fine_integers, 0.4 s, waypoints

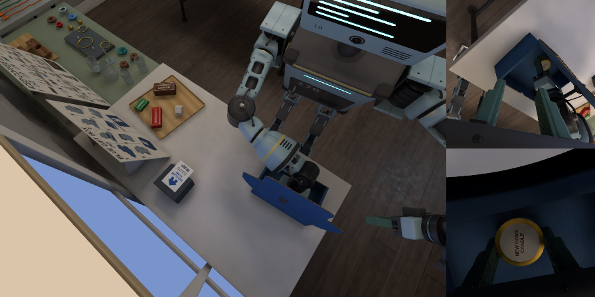R 535 70 29, 25 -2 -97, -5 -100 1, 55. L 525 295 262, -1 -44 -90, 52 -77 37, 40. Base. Camera 789 -59 915, -34 -21 -92, -50 87 -1
53499,6992,2913,31038,-696,3989,5456,52473,29491,26237,26037,7254,-1823,3998,0,0,0

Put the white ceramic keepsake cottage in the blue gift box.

53497,6932,2895,31043,-688,3939,6857,52512,29572,26247,26055,7246,-1825,3998,-3,63,3
